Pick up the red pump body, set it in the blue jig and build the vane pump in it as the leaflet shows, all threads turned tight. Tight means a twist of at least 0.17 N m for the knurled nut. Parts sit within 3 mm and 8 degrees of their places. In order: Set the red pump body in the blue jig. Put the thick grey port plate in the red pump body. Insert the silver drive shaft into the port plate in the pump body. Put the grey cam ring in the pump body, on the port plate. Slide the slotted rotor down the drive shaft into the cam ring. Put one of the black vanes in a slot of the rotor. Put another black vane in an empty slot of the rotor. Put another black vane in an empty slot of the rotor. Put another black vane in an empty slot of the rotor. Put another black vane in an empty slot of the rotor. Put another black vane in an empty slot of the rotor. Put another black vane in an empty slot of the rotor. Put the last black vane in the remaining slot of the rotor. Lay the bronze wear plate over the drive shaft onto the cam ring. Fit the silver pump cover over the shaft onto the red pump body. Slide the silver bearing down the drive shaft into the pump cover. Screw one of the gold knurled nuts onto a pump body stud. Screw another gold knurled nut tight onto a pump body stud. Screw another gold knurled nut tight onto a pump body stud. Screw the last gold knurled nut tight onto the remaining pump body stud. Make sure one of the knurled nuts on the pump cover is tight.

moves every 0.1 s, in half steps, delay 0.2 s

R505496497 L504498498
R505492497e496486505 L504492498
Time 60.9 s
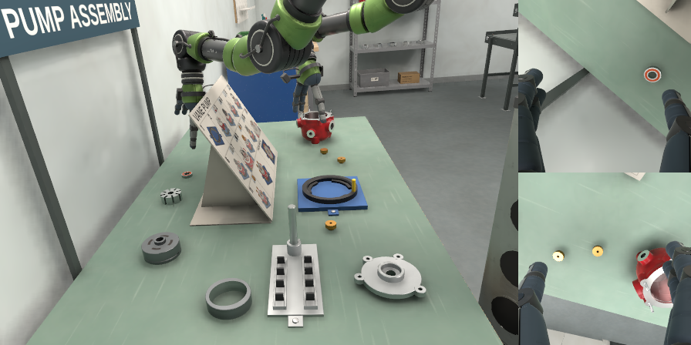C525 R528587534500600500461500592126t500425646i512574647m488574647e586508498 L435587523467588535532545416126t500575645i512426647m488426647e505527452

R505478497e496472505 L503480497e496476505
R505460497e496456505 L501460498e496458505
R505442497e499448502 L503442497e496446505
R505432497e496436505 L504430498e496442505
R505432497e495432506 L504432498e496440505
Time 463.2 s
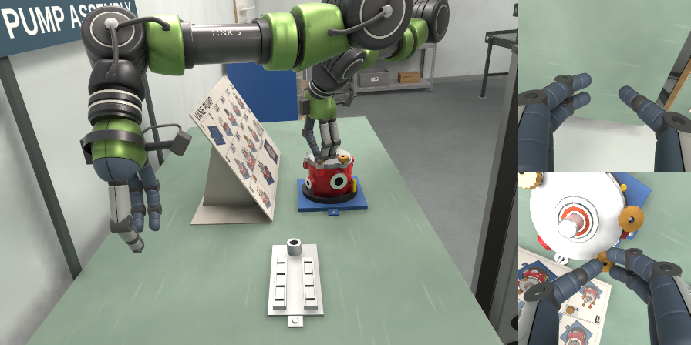C525 R523589454499600500540500408005t500489641i512511645m488512646e592526499 L451571357500600500502500400030t500524645i512477647m488477646e534512400

Rt500515493i500485493
hold
hold
Rt500512494i500488494m500486494
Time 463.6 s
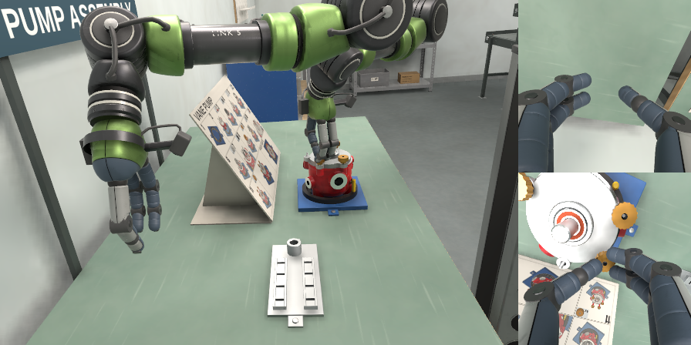C525 R523589454499600500535500406005t500489642i512511645m488512645e592525499 L451571357500600500502500400030t500524645i512477647m488477646e534512400

Rt500503499i500497498m500495498
Rt500492503i500507501m500506501
Rt500488504i500511502m500510501
Rt500486505i500512502m500510501
Rt500484505i500507501
Rt500489503i500502500m500502500
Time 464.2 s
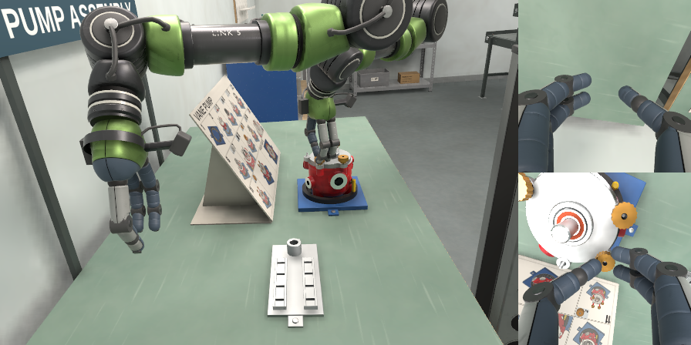C525 R524589455499600500534501406021t500482644i512520647m488520647e592525499 L451571357500600500502500400030t500524645i512477647m488477646e534512400

Rt500499500
Rt500503499
hold
hold
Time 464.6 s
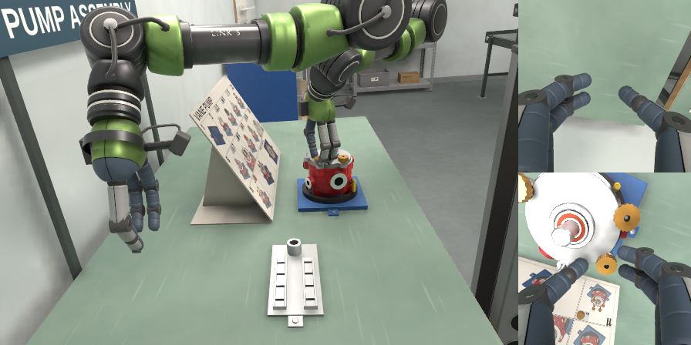C525 R524590455500600500535500406030t500475646i512522647m488522647e592526499 L451571357500600500502500400030t500524645i512477647m488477646e534512400

hold
R502500501500484500500t500501500
R502500501500468500500
R502500501500448500500
R502500501500434500500
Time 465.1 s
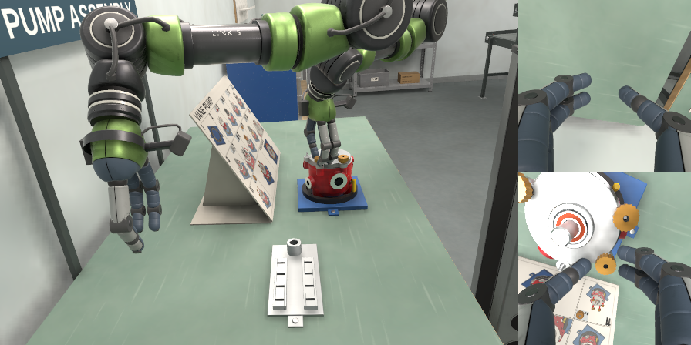C525 R523590455500600500541500409028t500477646i512522647m488522647e592526499 L451571357500600500502500400030t500524645i512477647m488477646e534512400

R500500500500426500500
R501500498499426502500
R500500500499436502500
R502500501500450503500t500505500i500495500m500496500
